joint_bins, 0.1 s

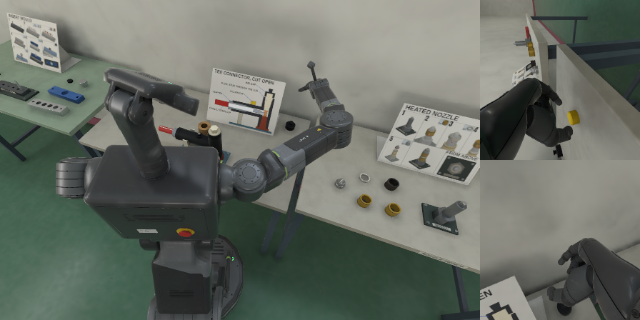R joints 101 60 -117 61 81 -23 87, 668 -535 303, 60 40 -69, 55 -83 0, 29, tips 15 16 124, 15 77 126, 7 44 74, -10 40 66, -21 39 60. L joints 38 -7 -97 84 -1 -36 -16, 272 -297 39, 70 -34 -63, 44 90 0, 28, tips 15 -17 124, 15 -76 126, 6 -43 75, -9 -40 66, -22 -39 59. Torso joints 383. Base. Camera -331 -190 996, 61 -2 -79, 0 -100 3

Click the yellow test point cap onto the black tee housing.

128 128 128 128 128 128 128 78 128 128 128 128 128 128 128 128 128 128 128 128 128 128 128 125 126 132 120 131 133 120 74 128 128 128 128 128 128 128 128 128 128 128 128 128 128 128 128 128 128 128
